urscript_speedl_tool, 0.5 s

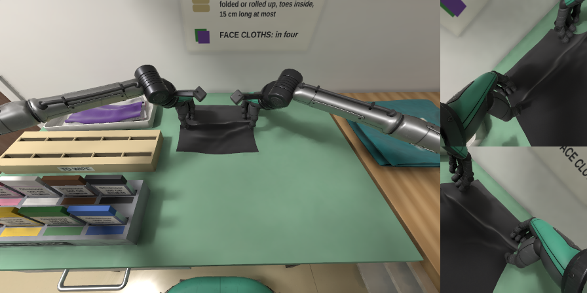R 95 401 450, -5 100 5, -21 -6 98, 38, tips 14 21 125, 21 74 125, 4 74 125, -13 75 122, -27 76 110. L -109 402 449, 3 100 0, -20 0 -98, 35, tips 15 -25 124, 21 -74 125, 4 -75 125, -13 -74 121, -27 -76 109. Base. Head 0 38. Camera 1217, 0 77 64, 100 0 0

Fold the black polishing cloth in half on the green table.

speedl(in_tool([-0.003, 0.010, 0.001, -0.01, 0.00, 0.00]), a=5) # right
rq_move(163) # right
set_thumb([0.001, -0.002, 0.000]) # right
set_index([0.000, 0.000, 0.000]) # right
set_middle([0.000, 0.000, 0.000]) # right
set_ring([0.000, 0.000, 0.000]) # right
set_little([0.000, 0.000, 0.000]) # right
speedl(in_tool([0.003, 0.012, 0.002, -0.09, -0.01, 0.00]), a=5) # left
rq_move(152) # left
set_thumb([0.000, 0.012, 0.002]) # left
set_index([0.000, 0.000, 0.000]) # left
set_middle([0.000, 0.000, 0.000]) # left
set_ring([0.000, 0.000, 0.000]) # left
set_little([0.000, 0.000, 0.000]) # left
set_base([0.000, 0.000, 0.000])
set_head([0.00, 0.00])
